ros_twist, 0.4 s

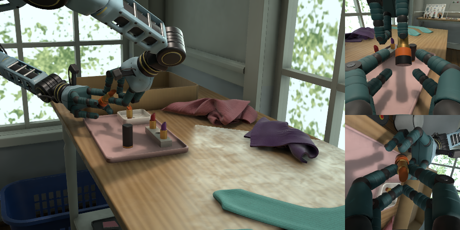R 446 -320 873, -17 76 -62, -7 62 78, 10, tips 19 -13 129, 19 14 130, -19 5 127, -19 -5 127. L 422 -290 837, 19 -98 -7, -98 -19 0, 38, tips 18 27 131, 19 -27 131, -19 -25 131, -19 25 131. Camera -101 -1163 1126, 63 72 -29, 75 -66 2

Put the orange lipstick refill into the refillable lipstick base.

right_twist: {linear: {x: 0.001, y: -0.003, z: -0.016}, angular: {x: -0.52, y: -0.10, z: 0.00}}
right_gripper: {position: 0.000}
right_thumb: {thumb_x: 0.000, thumb_y: 0.000, thumb_z: 0.000}
right_index: {index_x: 0.000, index_y: 0.000, index_z: 0.000}
right_middle: {middle_x: 0.000, middle_y: 0.000, middle_z: 0.000}
right_ring: {ring_x: 0.000, ring_y: 0.000, ring_z: 0.000}
left_twist: {linear: {x: -0.016, y: 0.087, z: 0.007}, angular: {x: 0.00, y: 0.00, z: 0.00}}
left_gripper: {position: 0.037}
left_thumb: {thumb_x: 0.000, thumb_y: 0.000, thumb_z: 0.000}
left_index: {index_x: 0.000, index_y: 0.000, index_z: 0.000}
left_middle: {middle_x: 0.000, middle_y: 0.000, middle_z: 0.000}
left_ring: {ring_x: 0.000, ring_y: 0.000, ring_z: 0.000}
